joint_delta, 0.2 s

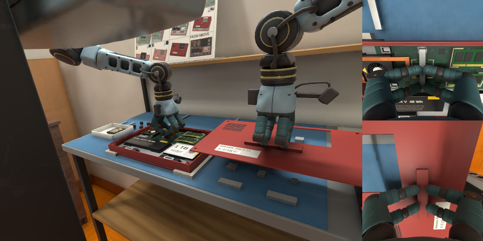R joints 86 56 -126 134 -121 65 86, 287 -181 877, 0 1 -100, -100 0 0, 9, tips 19 -13 108, 19 13 109, -19 13 109, -19 -13 109. L joints 54 50 -91 109 -122 72 -26, 376 180 820, 0 0 -100, 0 -100 0, 0, tips 19 8 108, 19 -9 108, -19 -9 108, -19 8 108. Torso joints 780. Base. Camera -114 -250 1073, 76 57 -30, 57 -81 -11

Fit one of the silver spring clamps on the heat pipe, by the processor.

R501500501499502500499491t500515487i500478478m500478475r500522477 L495495498489496493497499t500497498i500504497m500505497r500496497 B500500500
